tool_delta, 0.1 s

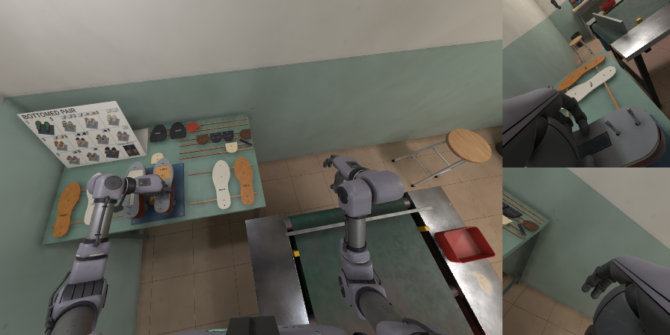R 299 595 223, 0 100 0, -4 0 100, 71, tips 15 4 125, 24 89 125, 5 89 125, -11 40 66, -27 38 59. L -399 742 194, 0 100 3, -95 1 -32, 16, tips 16 -24 109, 23 -66 110, 5 -44 69, -11 -41 61, -27 -39 55. Base. Camera 1652, 0 92 39, 100 0 0

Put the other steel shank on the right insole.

Rt500500500i500500500m500500500r500500500l500500500 L500500498500500500499t500499500i500499500m500500504r500501504l500501503
